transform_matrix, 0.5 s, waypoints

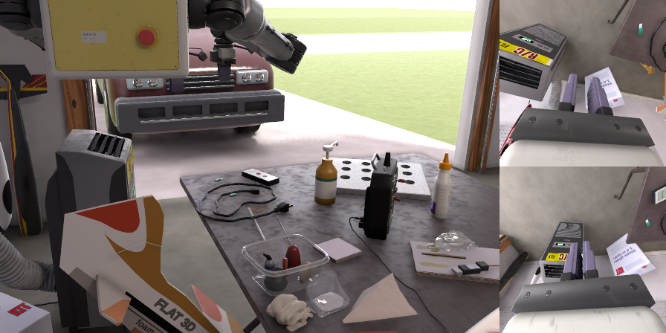R 590 -269 281, 0 0 -100, -96 -28 0, 6. L 456 -103 270, 0 0 -100, -96 -28 0, 21. Base. Camera -1206 -161 553, 94 -11 -32, -11 -99 1
right matrix: 0.283 -0.959 0.000 0.590 -0.959 -0.283 0.000 -0.269 0.000 0.000 -1.000 0.281; gripper: 0.006
left matrix: 0.285 -0.959 0.004 0.456 -0.959 -0.285 0.001 -0.103 0.000 -0.004 -1.000 0.270; gripper: 0.021
base: 0.000 0.000 0.000

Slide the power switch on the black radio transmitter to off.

right matrix: 0.283 -0.959 -0.002 0.588 -0.959 -0.283 -0.001 -0.270 0.000 0.002 -1.000 0.280; gripper: 0.008
left matrix: 0.285 -0.959 0.003 0.454 -0.959 -0.285 0.000 -0.104 0.001 -0.003 -1.000 0.270
base: -0.124 -0.028 -0.271
